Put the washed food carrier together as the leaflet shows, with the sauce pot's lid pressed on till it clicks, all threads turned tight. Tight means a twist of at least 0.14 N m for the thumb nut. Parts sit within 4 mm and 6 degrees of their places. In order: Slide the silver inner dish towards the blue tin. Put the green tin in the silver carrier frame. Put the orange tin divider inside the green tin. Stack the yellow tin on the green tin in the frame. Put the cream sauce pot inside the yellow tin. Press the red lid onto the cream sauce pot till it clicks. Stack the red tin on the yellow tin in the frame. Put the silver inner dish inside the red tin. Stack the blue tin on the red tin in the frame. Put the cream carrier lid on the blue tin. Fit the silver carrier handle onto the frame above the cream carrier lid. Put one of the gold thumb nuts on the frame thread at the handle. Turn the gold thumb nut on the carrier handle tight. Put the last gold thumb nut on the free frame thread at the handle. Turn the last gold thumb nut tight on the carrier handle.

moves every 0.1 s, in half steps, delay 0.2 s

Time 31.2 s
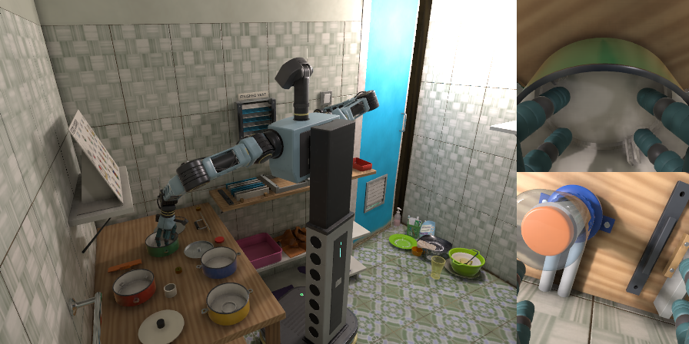C522 R585649703500600500429500430112t519434631i519566631m481566631r481434631e635570650 L386695545479598502491500400050t518533630i519467631m481467631r481534631e438600494

L478498501499476471500t500507500
L480498502500470472500i500497500
L485496502503466476500
L491498499502460485500
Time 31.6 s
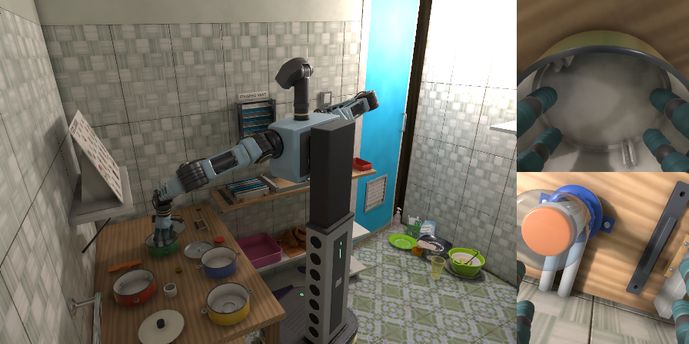C522 R585649703500600500428500430112t519434631i519566631m481566631r481434631e635570650 L384696545489599500500500400070t518543631i519457631m481457631r481542631e437602498

L496498500501458494500
L498498499501454498500
L501498498500454500500
L501498498500458500500
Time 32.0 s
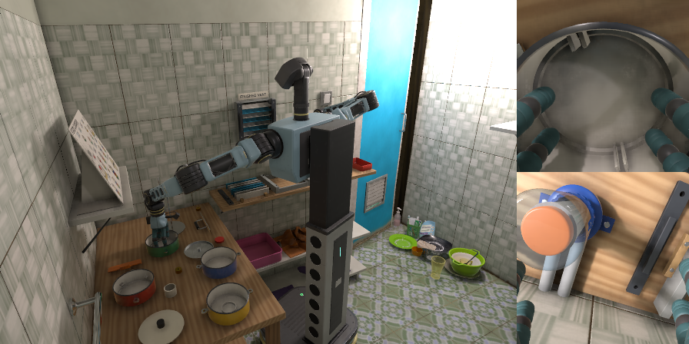C522 R585649703500600500428500430112t519434631i519566631m481566631r481434631e635570650 L382695545500600500523500403071t518544631i519456631m481456631r481543631e435605502

L501500498500466500500
hold
hold
L501498498500496500500
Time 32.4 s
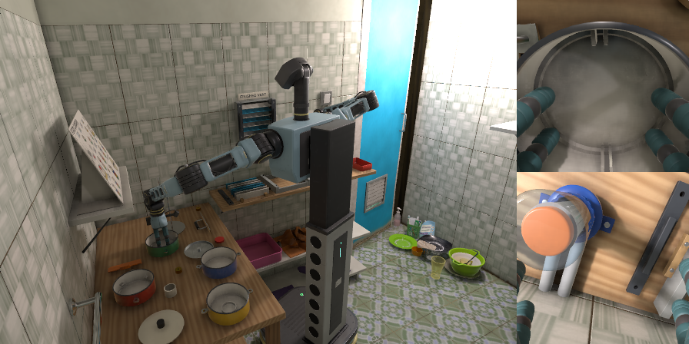C522 R585649703500600500428500430112t519434631i519566631m481566631r481434631e635570650 L382695545500600500544500410071t518544631i519456631m481456631r481543631e435606502

hold
hold
hold
Lt500514501i500491500m500491500r500507501
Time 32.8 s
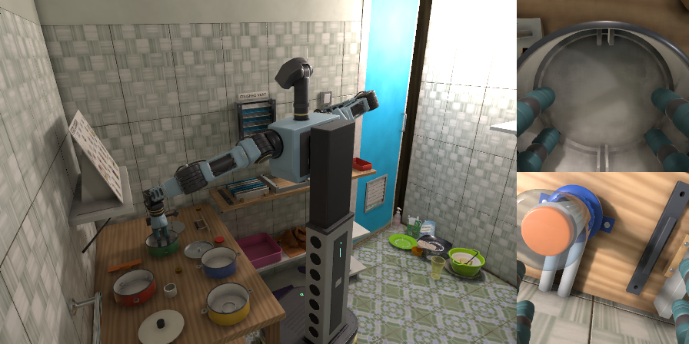C522 R585649703500600500428500430112t519434631i519566631m481566631r481434631e635570650 L382695545500600500547500412071t518544631i519456631m481456631r481543631e435606502

Lt500511502r500508500
Lt500511501i500491500m500492500r500508500
Lt500511499i500493500m500493500r500508500
Lt500511498i500494500m500494500r500507500
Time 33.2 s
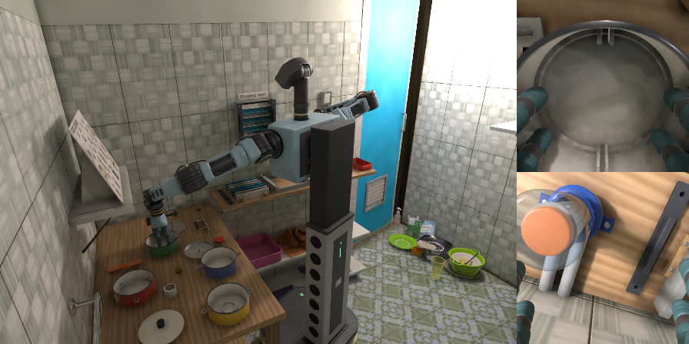C522 R585649703500600500429500430112t519434631i519566631m481566631r481434631e635570650 L382695545500600500547500412091t518556632i519449631m481449631r481550631e435606502

Lt500512498i500494500m500494500r500506500
Lt501514496i500491499m500492499r500506500
Lt501518494i500488498m500489498r500506500
Lt501524488i500483495m500485496r500506499
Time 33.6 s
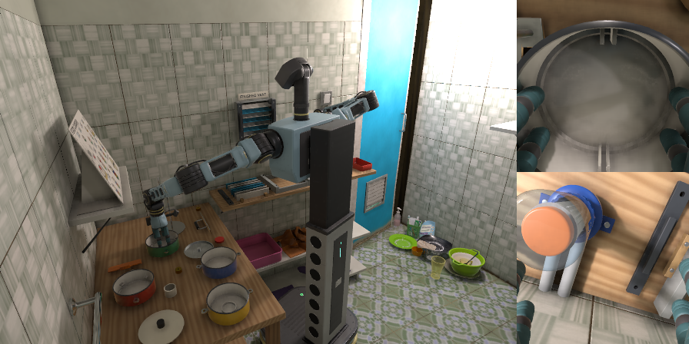C522 R585649703500600500429500430112t519434631i519566631m481566631r481434631e635570650 L382695545500600500547500412095t518559634i519448632m481448632r481557631e435605502

Lt501530483i500481494m500481494r500508498
Li500482494r500510497
Lt502532482r500511496
hold
hold
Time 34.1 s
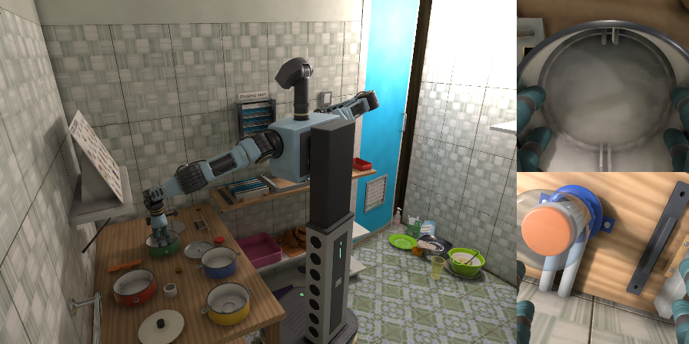C522 R585649703500600500428500430112t519434631i519566631m481566631r481434631e635570650 L382695545500600500547500412095t518560633i519449633m481449633r481560631e435605502

L504490493495500509500
L510474487492500516500
L520442475494506522500
L527408463498514522500
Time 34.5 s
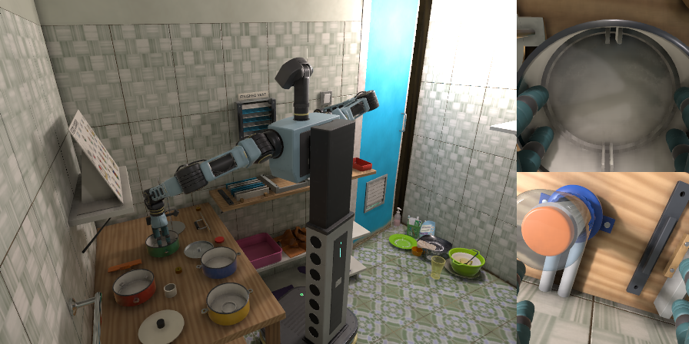C522 R585649703500600500428500430112t519434631i519566631m481566631r481434631e635570650 L382694545498600500547501412096t519563632i519451633m481451633r481562631e435605501

L537382454503520518500t500504498i500488497m500488497r500505499
L541370452506524513500t500507497i500481495m500481495r500504500
L538362460507522509500t499510496r500503500e568416429
L532358470505518503500t499515494i500481495m500481495r500506499e565436443
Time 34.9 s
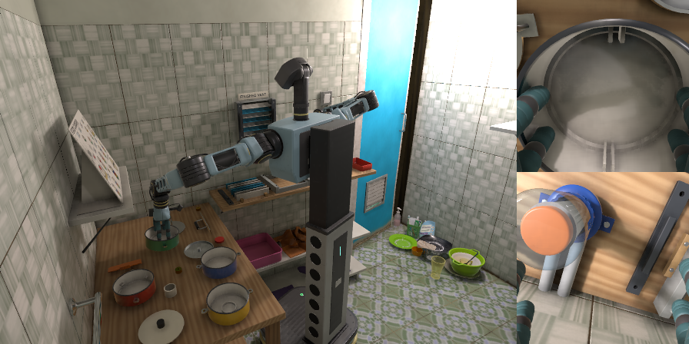C522 R585649703500600500429500430112t518434631i519566631m481566631r481434631e635570650 L387678538485599500538506408096t519562632i519450632m481450633r481561631e443591488

L525354485501510498500t500521490i500481494m500481494r500511496
L520354498499504495500t500526486r500516493
L513352513495502492500
L506354525495500492500
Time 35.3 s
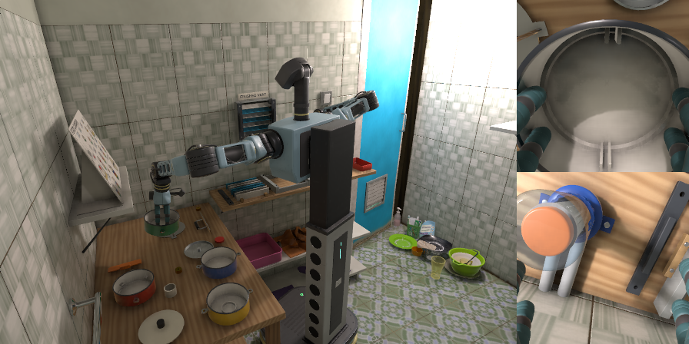C522 R585649703500600500429500430112t518434631i519566631m481566631r481434631e635570650 L391655535484599503531508405096t518562633i519450632m481450632r481561632e451582480

L497360545496496491500t501505498i500489498m500489498r500510497
L487370564498490492500t502508497i500484497m500484496r500511496
L475390588498486492500t502511495i500481495m500481495r500513495
L465410605500482493500t503516493i500481495m500481495r500518492
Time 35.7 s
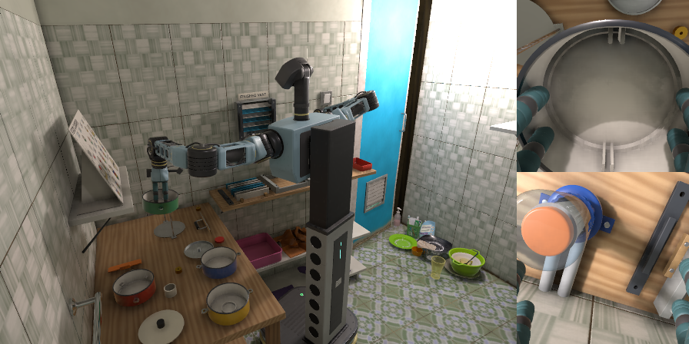C522 R585649703500600500429500430112t518434631i519566631m481566631r481434631e635570650 L391633541488599500533504406096t518563632i519451632m481451632r481561632e448584483

L458430620501478494500t503520491
L455446629504476493500t503523488e415544649
L458472636502482492500e434524649
L464498637502488489500e451506643
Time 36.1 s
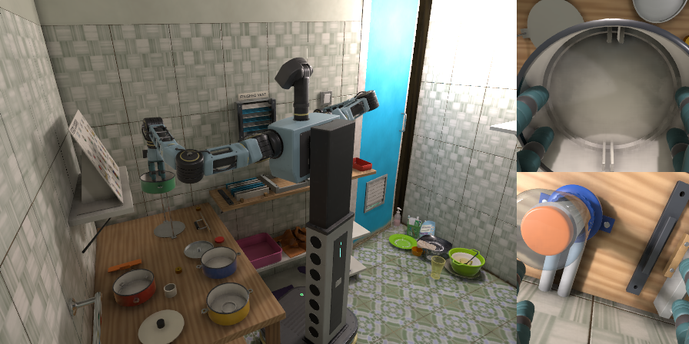C522 R585649703500600500429500430112t518434631i519566631m481566631r481434631e635570650 L384621558492600499543503410096t519564633i519452633m481452633r481563632e433594502

L471528630502496489500
L478552615502498489500
L484570588
L490578559
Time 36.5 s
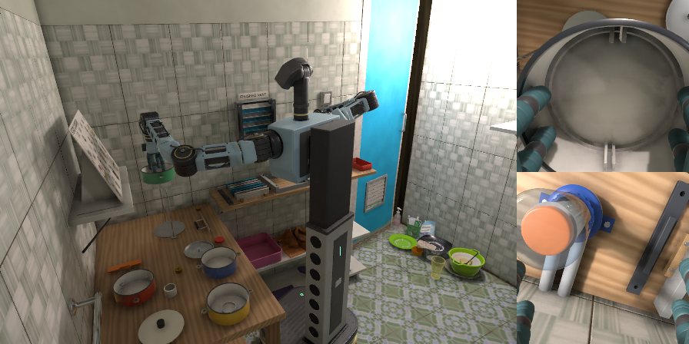C522 R585649703500600500428500430112t518434631i519566631m481566631r481434631e635570650 L379624579499600499548500412096t519565632i519452633m481453633r481563632e426595524

L498572531501502498500
R502498497 L500558512
L502538504
Lt500505496i500499500m500503501r500506498
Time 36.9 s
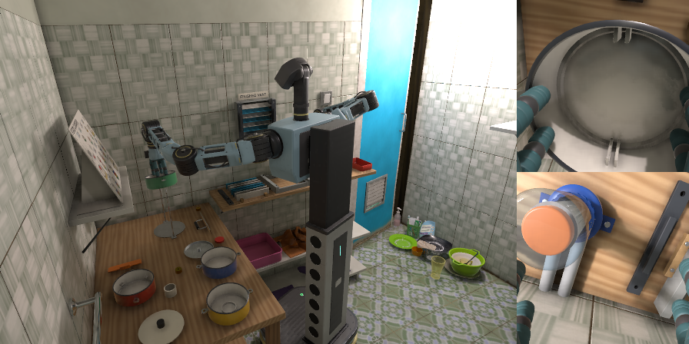C522 R585649703500600500428500430112t518434631i519566631m481566631r481434631e635570650 L378635586500600499548499412112t521579625i519442631m481439630r481571629e426599530

Li500507502r500502500
L502502497t500500499r500499501
Lm500505501r500500501
Lr500501500
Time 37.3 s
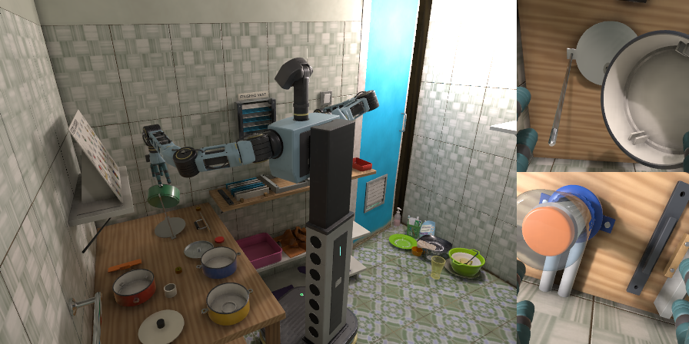C522 R585649703500600500428500430112t518434631i519566631m481566631r481434631e635570650 L378638587500600500548500412112t521584621i519441630m481440631r481573629e426600530

L502498497r500504497
Lr500506495
Lr500504497
Lr500499500
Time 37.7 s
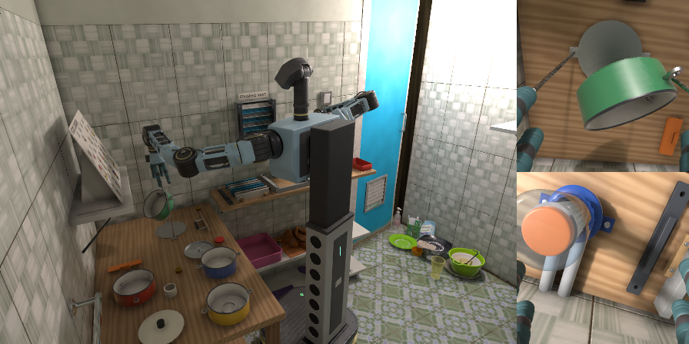C522 R585649703500600500428500430112t518434631i519566631m481566631r481434631e635570650 L378638586500600500548500412112t521584620i519442631m481443631r481574628e426600530

hold
hold
hold
hold
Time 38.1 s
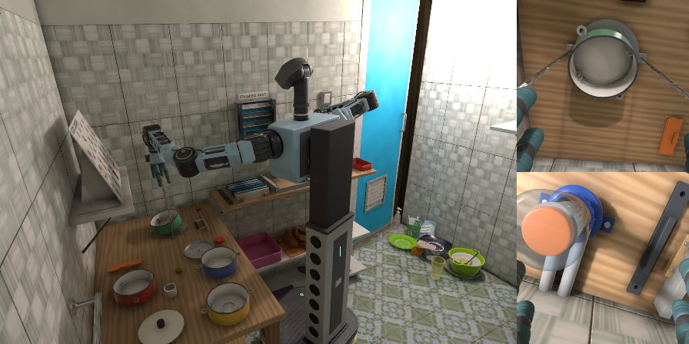C522 R585649703500600500428500430112t518434631i519566631m481566631r481434631e635570650 L378638587501600500548499412112t521584620i519442631m481443631r481574627e426600530

hold
hold
L502506497500510500500t498483509i500507500m500506500r500486504
L500512496500520500500t498469511i500513500m500512500r500480504
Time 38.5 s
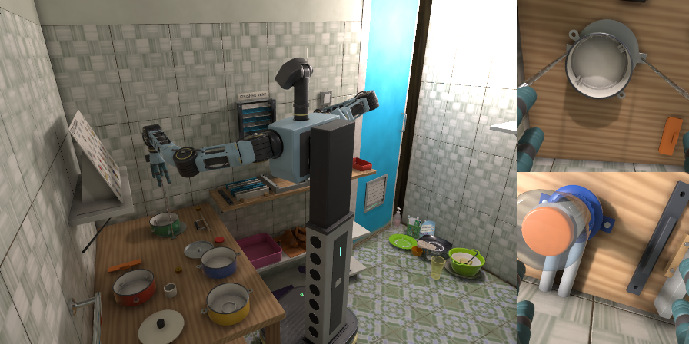C522 R585649703500600500428500430112t518434631i519566631m481566631r481434631e635570650 L378638587501600500548499412112t521584620i519442631m481443631r481574627e426600530

L501520494500534500500t498472509i500513500m500512500
L501524494500544500500t499481503i500505500m500505500r500486501
L502530492500550500500t499487500i500504500m500504500r500488500
L502536492500552500500t500493500i500501500m500501500r500493500
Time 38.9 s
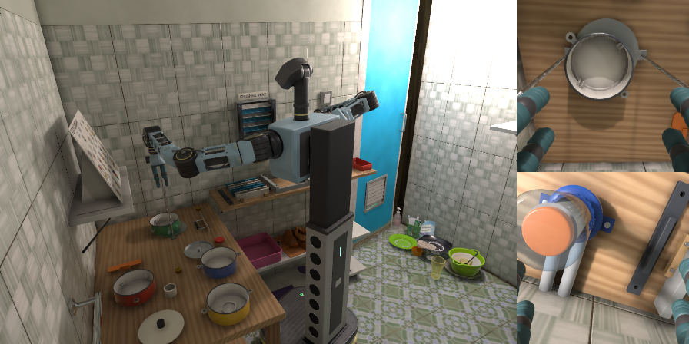C522 R585649703500600500428500430112t518434631i519566631m481566631r481434631e635570650 L378640586501600499537499407086t519556631i519453631m481453631r481556631e426600530

L501546494500552500500t500492501i500516500m500516500r500488501
L500558496502552501500t500497500i500501500m500502500r500497500
L499578497502552501500t500492500i500511500m500511500r500489500
L499596497502552501500t500500499i500494500m500494500r500500499
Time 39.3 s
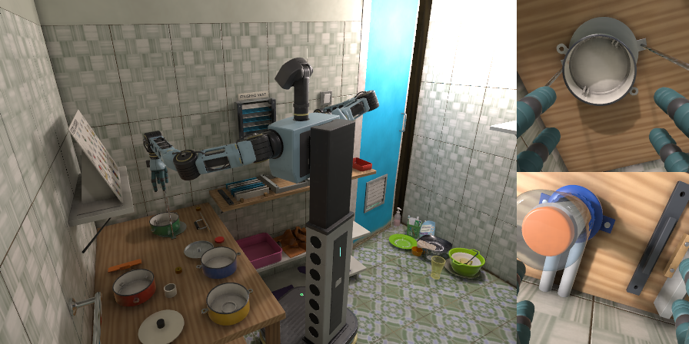C522 R585649703500600500428500430112t518434631i519566631m481566631r481434631e635570650 L378646585501600499509499400069t519545632i519460631m481460631r481545632e427602528

L498612499500552500500t500501500
L498616499500550500500
L498604499502546501500
L499586497502538501500
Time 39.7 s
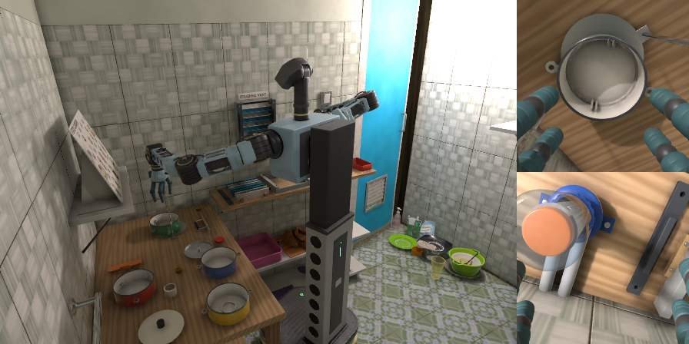C522 R585649703500600500428500430112t518434631i519566631m481566631r481434631e635570650 L377664585501600500477500403070t519544631i519457631m481457631r481543631e428608528

L501556498502526501500
hold
hold
hold
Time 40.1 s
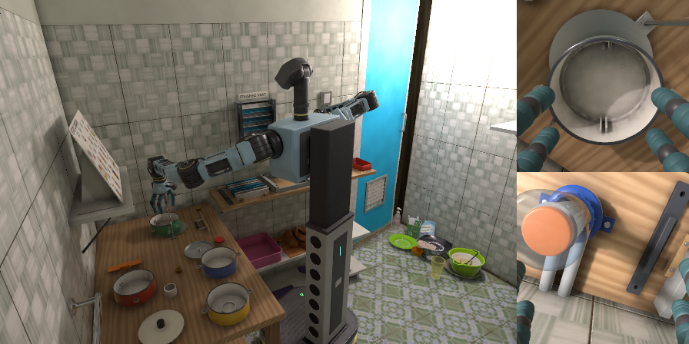C522 R585649703500600500428500430112t518434631i519566631m481566631r481434631e635570650 L377675586500600500460500408072t519544631i519456631m481456631r481544631e429612530

hold
Le497492501
Le495482501
Le490468501
Le490464501
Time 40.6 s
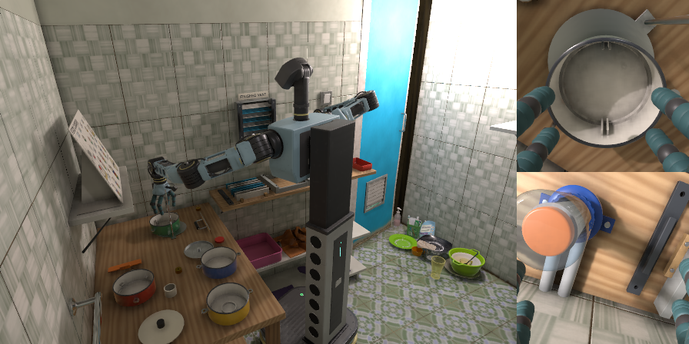C522 R585649703500600500428500430112t518434631i519566631m481566631r481434631e635570650 L377676586500600500460500408072t519544631i519456631m481456631r481544631e429612530

Le489462503
Le490462505
Le491464507
hold
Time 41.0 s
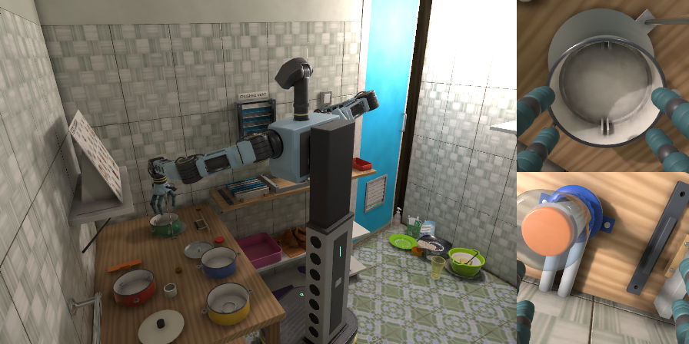C522 R585649703500600500428500430112t518434631i519566631m481566631r481434631e635570650 L377676586500600500460500408072t519544631i519456631m481456631r481544631e427605529

hold
hold
hold
hold
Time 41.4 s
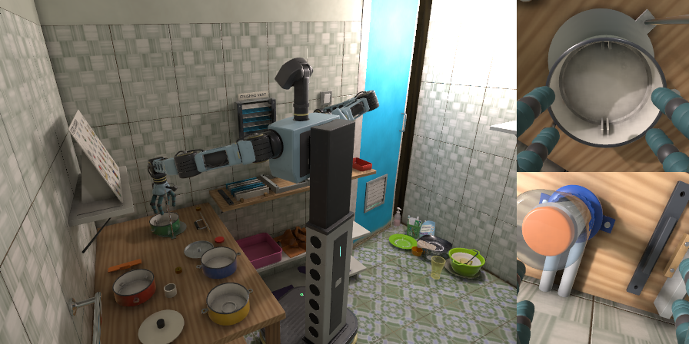C522 R585649703500600500428500430112t518434631i519566631m481566631r481434631e635570650 L377675586500600500460500408072t519544631i519456631m481456631r481544631e427602530

L498514499
L496528500
L493548500
L490560501499500502500
L491564499
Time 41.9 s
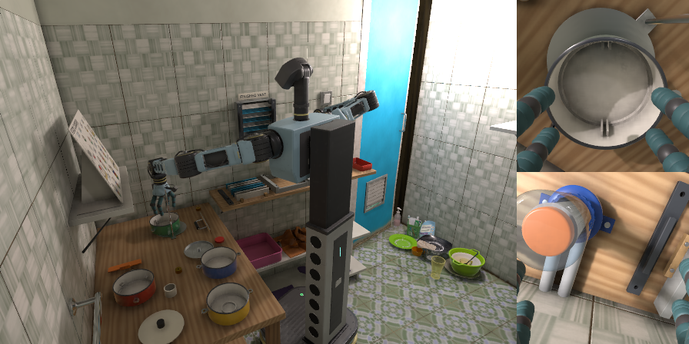C522 R585649703500600500428500430112t518434631i519566631m481566631r481434631e635570650 L377678586500600500460500408072t519544631i519456631m481456631r481544631e427604532

L493560500
L497552498
L499544497
L499534497
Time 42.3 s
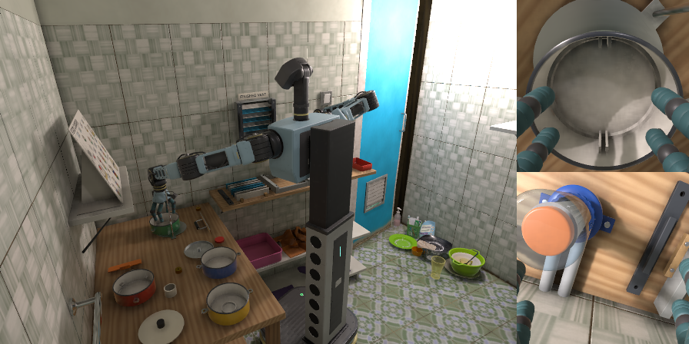C522 R585649703500600500428500430112t518434631i519566631m481566631r481434631e635570650 L375688586500600500460500408072t519544631i519456631m481456631r481544631e428608537

L499524497
L501514498
hold
L501502498
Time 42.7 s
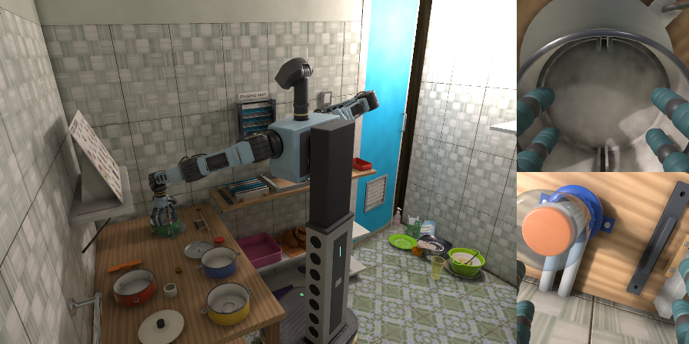C522 R585649703500600500428500430112t518434631i519566631m481566631r481434631e635570650 L375694586500600500460500408072t519544631i519456631m481456631r481544631e429611539

hold
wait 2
Lt500514501i500490500m500490500r500508501
Lt500512501r500509500
Lt500512501i500491500m500491500r500509500
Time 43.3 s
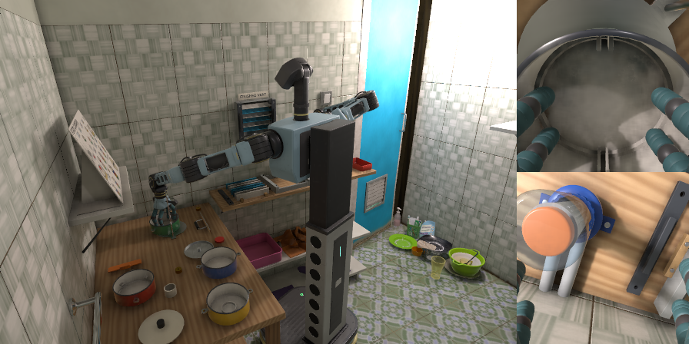C522 R585649703500600500428500430112t518434631i519566631m481566631r481434631e635570650 L375694586500600500460500408073t519545631i519456631m481456631r481544631e429611539

Lt500512499i500493500m500493500r500509500
Lt500513498i500492500r500507500
Lt500517495i500489498m500494499r500507499
Lt500524490i500485496m500490498r500507499
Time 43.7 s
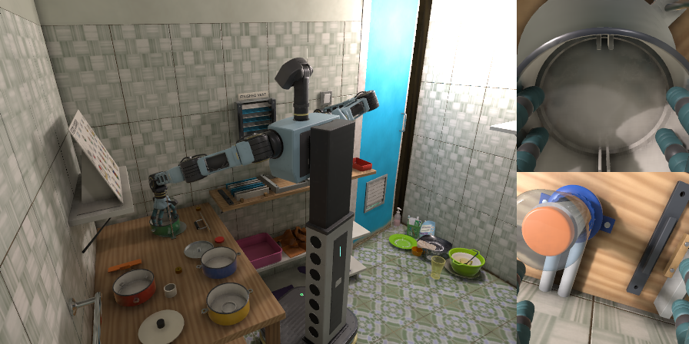C522 R585649703500600500428500430112t518434631i519566631m481566631r481434631e635570650 L375694586500600500460500408092t519557634i519448632m481447632r481555631e429611539

Lt500531483i500481494m500486496r500507499
Lm500482494r500506499
Lt501529484i500481494r500507498
hold
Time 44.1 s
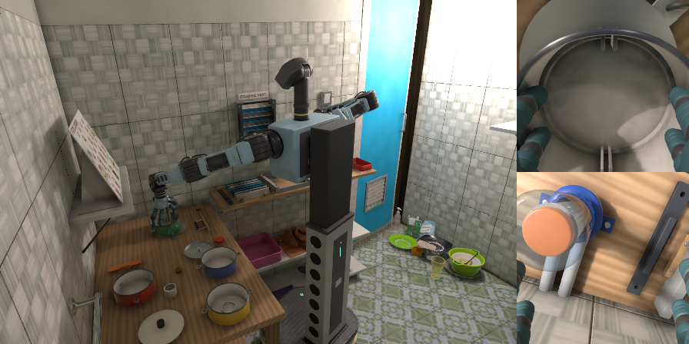C522 R585649703500600500428500430112t518434631i519566631m481566631r481434631e635570650 L375694586500600500460500408093t518559634i519450633m481449633r481560631e429611539

hold
L504496498
L508490498498498499500
L513478498498494499500
L520468498498492499500
L524462498500488500500
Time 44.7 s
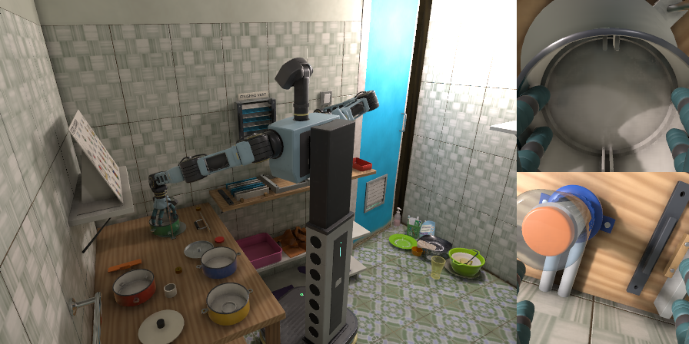C522 R585649703500600500428500430112t518434631i519566631m481566631r481434631e635570650 L375693586500600500461500408094t518561633i519451633m481450633r481562631e429610538

L529458499500486500500
L527460498500486500500
L524466498498488499500e497480477
L517476499e497484489
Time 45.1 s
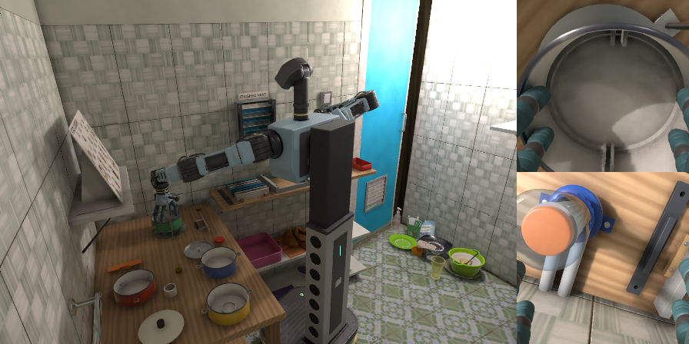C522 R585649703500600500428500430112t518434631i519566631m481566631r481434631e635570650 L379688586500600500467500406096t518564632i519452633m481451632r481563631e428607532

Le497486498
hold
hold
hold
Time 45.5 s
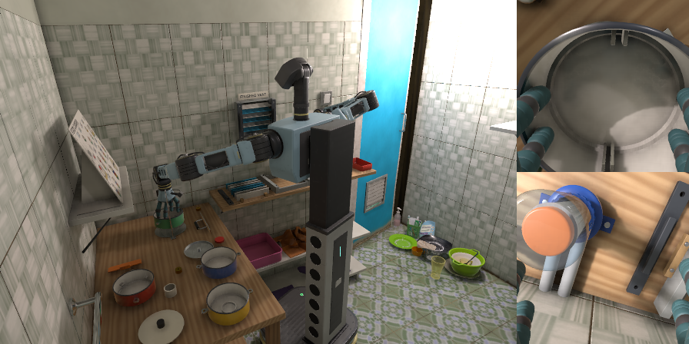C522 R585649703500600500428500430112t518434631i519566631m481566631r481434631e635570650 L381684586500600499470499404096t518564632i519452633m481451632r481563631e427605530

hold
L499484497506496501500
L499468497511494502500
L499444497515490502500
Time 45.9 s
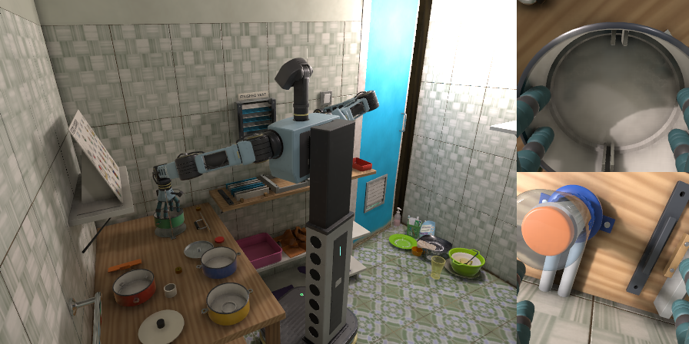C522 R585649703500600500428500430112t518434631i519566631m481566631r481434631e635571650 L381684586501600499471500404096t518564632i519452633m481451632r481563631e427604530

L499424497515486502500
L499404497511480502500
L499390497506478501500
L501380498502476501500
